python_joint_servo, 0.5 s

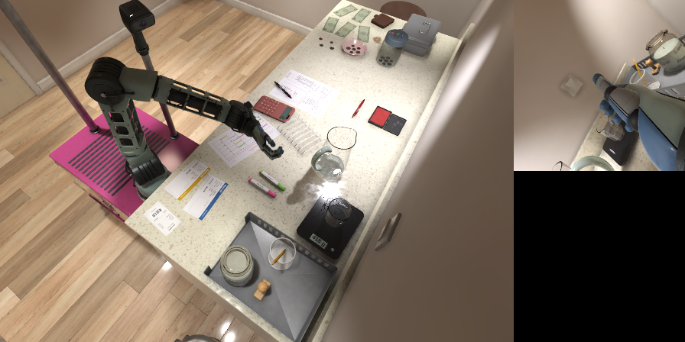R joints 20 -3 56 119 69 -52 42, 802 172 233, 90 43 7, 44 -89 -10, 0, tips 54 81 67, 19 67 88, 4 70 93, -11 65 89, -27 57 76. Camera 1045 -367 1001, -29 44 -85, 83 56 1
arm.servo_j([0.350, -0.053, 0.984, 2.079, 1.210, -0.905, 0.737])
arm.gripper.move(0.000)
arm.move_thumb(0.054, 0.081, 0.067)
arm.move_index(0.019, 0.067, 0.088)
arm.move_middle(0.004, 0.070, 0.093)
arm.move_ring(-0.011, 0.065, 0.089)
arm.move_little(-0.027, 0.057, 0.076)

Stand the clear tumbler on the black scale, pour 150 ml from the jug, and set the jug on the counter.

finish()
